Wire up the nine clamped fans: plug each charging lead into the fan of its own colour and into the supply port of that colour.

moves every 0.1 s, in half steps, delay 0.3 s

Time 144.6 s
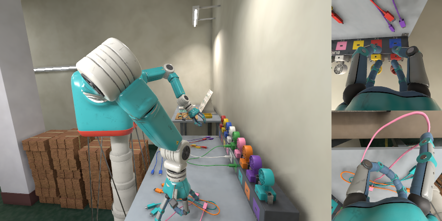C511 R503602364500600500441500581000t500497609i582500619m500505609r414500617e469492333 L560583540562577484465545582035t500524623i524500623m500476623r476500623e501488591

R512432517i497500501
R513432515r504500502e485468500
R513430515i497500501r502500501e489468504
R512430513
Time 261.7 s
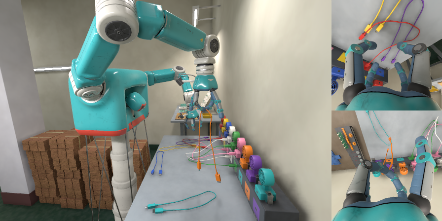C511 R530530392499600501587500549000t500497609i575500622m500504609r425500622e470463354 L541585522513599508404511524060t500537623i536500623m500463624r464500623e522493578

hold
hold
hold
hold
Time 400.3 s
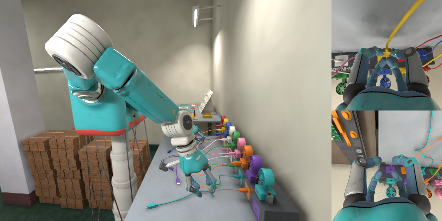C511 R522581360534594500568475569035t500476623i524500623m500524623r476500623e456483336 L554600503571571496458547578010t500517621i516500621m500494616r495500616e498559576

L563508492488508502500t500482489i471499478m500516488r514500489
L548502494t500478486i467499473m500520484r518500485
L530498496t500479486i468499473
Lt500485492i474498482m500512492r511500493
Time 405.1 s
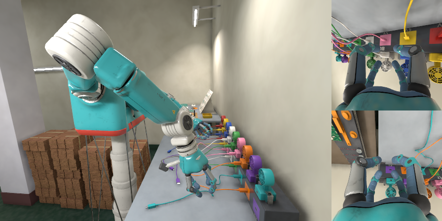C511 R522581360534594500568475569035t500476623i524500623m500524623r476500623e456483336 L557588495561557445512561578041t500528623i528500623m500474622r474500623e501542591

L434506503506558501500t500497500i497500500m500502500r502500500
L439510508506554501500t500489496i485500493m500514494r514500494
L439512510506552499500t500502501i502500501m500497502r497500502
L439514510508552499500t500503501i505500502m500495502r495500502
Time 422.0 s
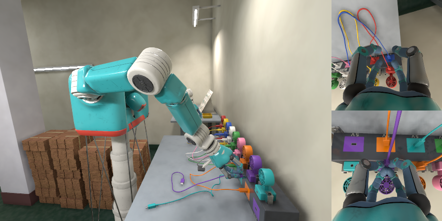C511 R561587387570571494556450566006t500487620i513500621m500505616r497500616e487495359 L552582555531594486468524592035t500524623i524500623m500476623r476500623e490501610

hold
hold
hold
hold
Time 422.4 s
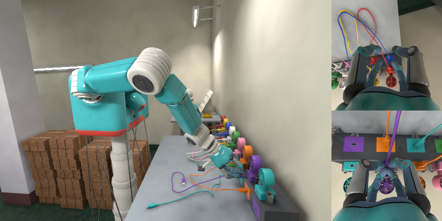C511 R560587387570571494556450566006t500487620i513500621m500505616r497500616e487495359 L552582555531594486468524592035t500524623i524500623m500476623r476500623e490501610

R504498501498500498500
R510498503
R514498502
R516498498e507500511
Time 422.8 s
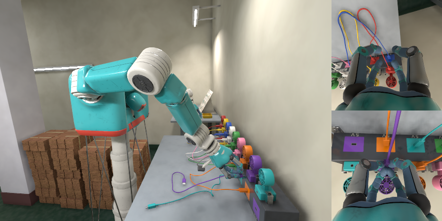C511 R561587387571570494556450566006t500487620i513500621m500505616r497500616e488495360 L552582555531594486468524592035t500524623i524500623m500476623r476500623e490501610

R516498498e507500511
R518496498e505502507
Re505502507
R512496498
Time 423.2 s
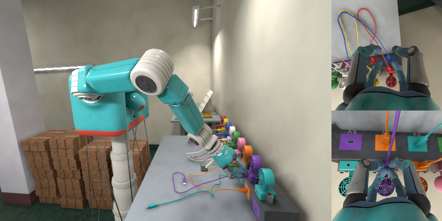C511 R564588387571570494556450566006t500487620i513500621m500505616r497500616e489495362 L552582555532594486468524592035t500524623i524500623m500476623r476500623e490500610

hold
hold
hold
hold
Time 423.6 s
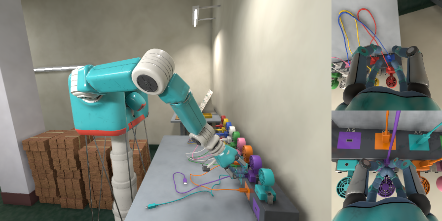C511 R565588387570571494556450566006t500487620i513500621m500505616r497500616e490495363 L552582555531594486468524592035t500524623i524500623m500476623r476500623e490500610

R512498498499498496500
R516496498499498492500
R518496498498500488500
R520496497498502488500
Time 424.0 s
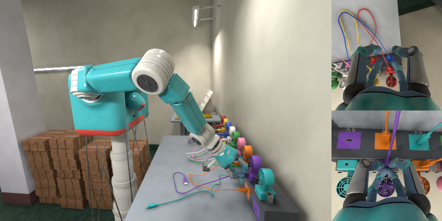C511 R565588387571570494556450566006t500487620i513500621m500505616r497500616e490495363 L552582555532594486468524592035t500524623i524500623m500476623r476500623e490500610

R522496497499500490500t500531472i459500454
R524496497499500490500
hold
hold
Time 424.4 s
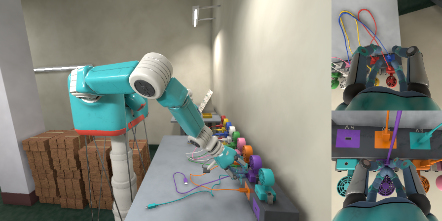C511 R565587387574567493553448567006t500487620i513500621m500505616r497500616e489498361 L552582555532594486468525592035t500524623i524500623m500476623r476500623e490500610

R510496499500500498500t500525481i465500468m500473475r525500475
R500496500500500500500t500510495i485500492m500489493r510500493
R496496501t500499500i501500500m500500501r499500500
R494494501m500499500
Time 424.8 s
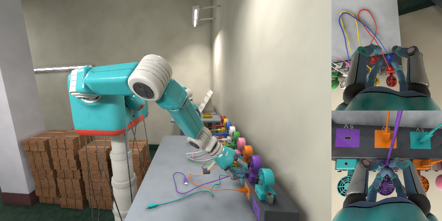C511 R565587387576565494552447567006t500487620i513500621m500505616r497500616e488499360 L552582555532594486468524592035t500524623i524500623m500476623r476500623e490500610

R482484502t500499499i501500499m500500499r499500499
R465472507500502500500t500498499i501500499m500501499r499500499e488472487
R453462508500516500500t500493501i508500500m500509501r490500502e494462497
R445462511500530502500t500492502i510500501m500512503r486500504
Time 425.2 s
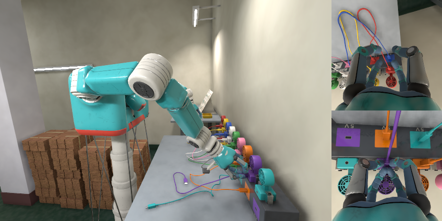C511 R564586387575565494552447567011t500484621i516500622m500508618r494500617e487498359 L552582555531594486468524592035t500524623i524500623m500476623r476500623e490500610

R442472518500540502500t500493502i509500502m500513504r485500505
R439484526500546502500m500511504r488500504
R440502536501552504500t500497501i503500501e535516550
R443514544501558504500i501500500m500503501r497500501e543530565
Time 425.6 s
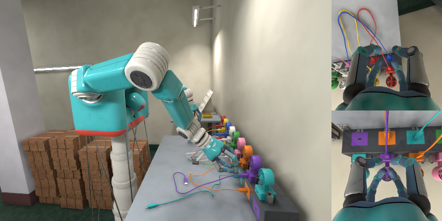C511 R553579389572566480564447555028t500477622i523500622m500518620r482500620e487492359 L552582555531594486468524592035t500524623i524500623m500476623r476500623e490501610

R446522547501560504500t500504499i492500498m500493498r507500498e542548571
R450526547502560502500t500501500i499500500m500500501r500500501e533556566
R450526549502560502500t500508497i488500495m500488495r512500495e527560565
R452526549502560502500t500499501i503500501m500503501r496500501e520558564
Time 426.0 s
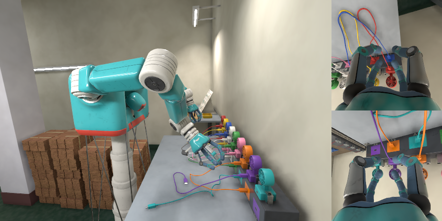C511 R540582397556568453582448524035t500475623i524500623m500523622r477500622e495498372 L552582555531594486468524592035t500524623i524500623m500476623r476500623e490500610

R452528547502558502500e514558561
R452524547502556502500i506500503e507554554
R451526545502552502500e508536560
R453524542502546502500e508518561
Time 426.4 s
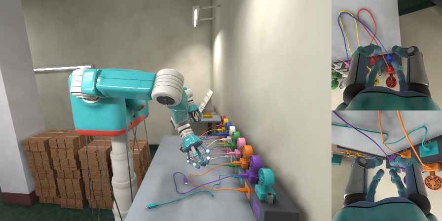C511 R529589407530570435585449485030t500477622i521500622m500520622r479500622e499510385 L552582555531594486468524592035t500524623i524500623m500476623r476500623e490500610

R459520542500538500500e505512554
R462518535500528500500e501516540
R476512519502516500500
hold
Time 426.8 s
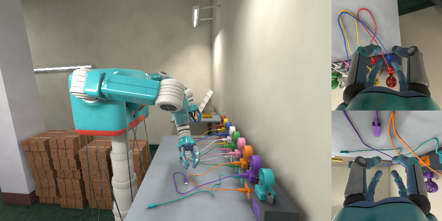C511 R520594416507571430576450458034t500476623i524500623m500523623r476500623e501515395 L552582555531594486468524592035t500524623i524500623m500476623r476500623e490500610

hold
hold
R499526492499502508500
R500552484500504516500
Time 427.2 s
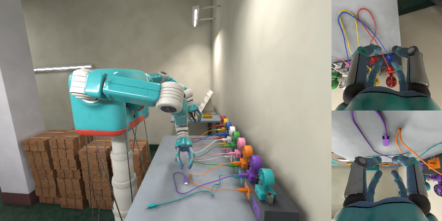C511 R516596419500571430571450450034t500476623i524500623m500523623r476500623e501517400 L552582555531594486468524592035t500524623i524500623m500476623r476500623e490500610

R500558486500504514500
R499548494t500502500i498500500m500498500r502500500
R498534498500500502500t500508497i488500495m500490496r510500496
R498520500t500502500i498500500m500499500r502500500
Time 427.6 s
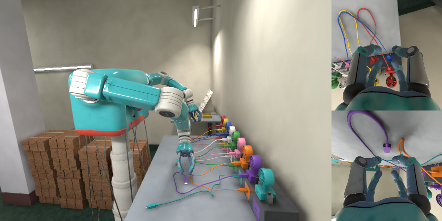C511 R516605417493571429574456448034t500476623i524500623m500523623r476500623e499524401 L552582555531594486468524592035t500524623i524500623m500476623r476500623e490500610

R496510501t500509496i487500494m500488495r512500495
Rt500497501i505500502m500504502r497500502
Rt500497501m500499502r501500502
hold
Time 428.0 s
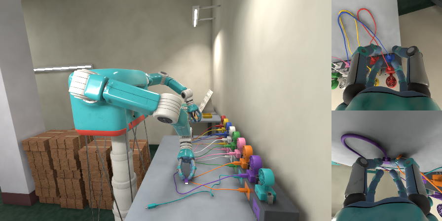C511 R516610417492570429573456448025t500480622i517500621m500518621r481500621e498528402 L552582555531594486468524592035t500524623i524500623m500476623r476500623e490500610

Rt500514494i484500492m500482491r518500491
Rt500529482i466500474m500464471r536500471
Rt500536470i458500456m500459453r541500454
Rt500534472i458500457m500469466r532500466
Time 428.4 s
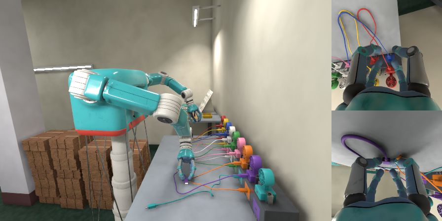C511 R516610417493571430573456448026t500478623i517500621m500518623r482500623e498528402 L552582555531594486468524592035t500524623i524500623m500476623r476500623e490500610

R494498497i458500456m500471469r530500468
R494486497r530500470
R496470499i458500455m500471469r530500469
R498454500
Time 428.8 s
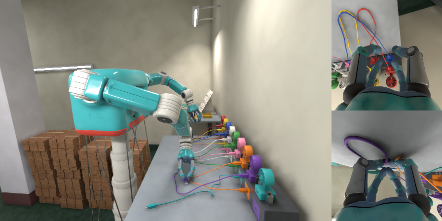C511 R516610417493571430573456448007t500484620i515500621m500504615r495500615e498528402 L552582555531594486468524592035t500524623i524500623m500476623r476500623e490500610

R498458500
R500476500
hold
hold
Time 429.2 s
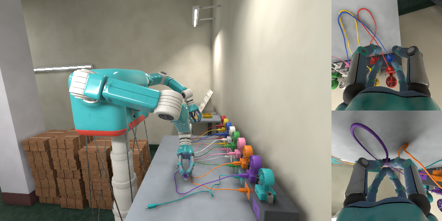C511 R516603417492571430574457448007t500484620i515500621m500504615r495500615e499523400 L552582555531594486468524592035t500524623i524500623m500476623r476500623e490500610

hold
R502476488500486498500e507470489
R510456470499470496500
R520458451501460494500
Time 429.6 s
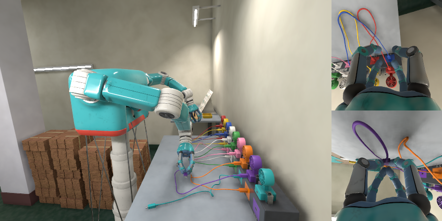C511 R516602417492571430574457448007t500484620i515500621m500504615r495500615e499523399 L552582555531594486468524592035t500524623i524500623m500476623r476500623e490500610

R526472434501456494500
R528480424503450492500
R532486421503444492500
R532494421503442492500e478450424
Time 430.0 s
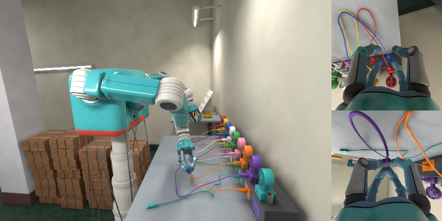C511 R520595409511571430582454466007t500484620i515500621m500504615r495500615e501514393 L552582555531594486468524592035t500524623i524500623m500476623r476500623e490500610

R532500421503440494500e472456427
R532504421505440493500e458474409
R532510421507440493500e434500383 Le500504500
R536516423507440495500e415520376 Le502502500
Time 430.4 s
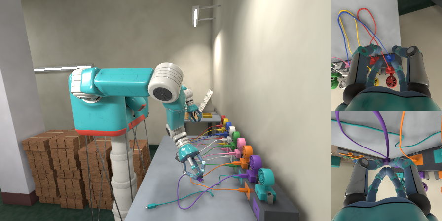C511 R528593390545571446586449506007t500484620i515500621m500504615r495500615e496501373 L552582555531594486468524592035t500524623i524500623m500476623r476500623e490500610

R541518426507442493500e414518398 Le500498500
R550518435507446493500
R560518448505450495500
R568516467506456497500
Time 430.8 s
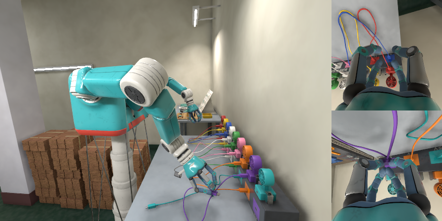C511 R535597375564571471576446536007t500484620i515500621m500504615r495500615e484501354 L552582555531594486468524592035t500524623i524500623m500476623r476500623e490501610

R566514481506462499500
R557508491504478499500
R546502494
R524500499
